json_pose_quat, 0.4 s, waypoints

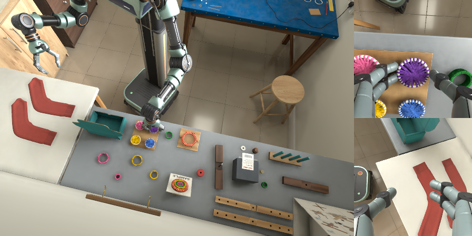R 545 -162 204, 28 50 -82, 95 -5 29, 59, tips 0 -38 146, 12 38 147, -12 38 147. L 459 441 13, 0 0 -100, -37 93 0, 54, tips 0 37 145, 12 -34 147, -12 -34 147. Base. Camera 726 744 1131, -33 -19 -92, -57 82 3
{"right": {"position": [0.545, -0.162, 0.204], "rotation": [0.076, -0.665, -0.684, -0.289], "gripper": 0.059, "thumb": [0.000, -0.038, 0.146], "index": [0.012, 0.038, 0.147], "middle": [-0.012, 0.038, 0.147]}, "left": {"position": [0.459, 0.441, 0.013], "rotation": [0.000, -0.191, 0.982, 0.001], "gripper": 0.054, "thumb": [0.000, 0.037, 0.145], "index": [0.012, -0.034, 0.147], "middle": [-0.012, -0.034, 0.147]}, "base": [0.000, 0.000, 0.000]}

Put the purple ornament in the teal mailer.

{"right": {"gripper": 0.060, "thumb": [0.000, -0.039, 0.146]}, "left": {"gripper": 0.034, "thumb": [0.000, 0.026, 0.144], "index": [0.012, -0.026, 0.145], "middle": [-0.012, -0.026, 0.145]}}
